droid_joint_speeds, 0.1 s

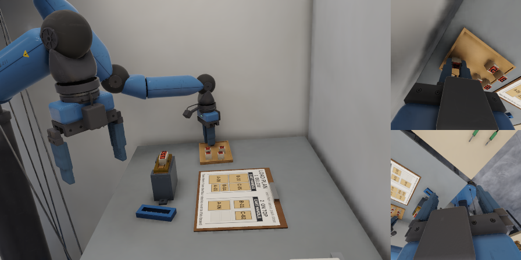R joints -21 50 62 0 -111 21, 650 2 293, 0 0 -100, 0 -100 0, 94. L joints 59 22 63 0 -85 8, 328 630 30, 0 0 -100, 92 -39 0, 21. Torso joints 817. Base. Camera 1179 -246 557, -68 64 -36, 71 70 -9

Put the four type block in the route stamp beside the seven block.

[0.00, 0.01, -0.01, 0.00, 0.01, 0.00, 0.00, 0.00, -0.01, 0.08, 0.00, -0.07, 0.00, 0.84, 0.000, 0.000, 0.000, 0.00]
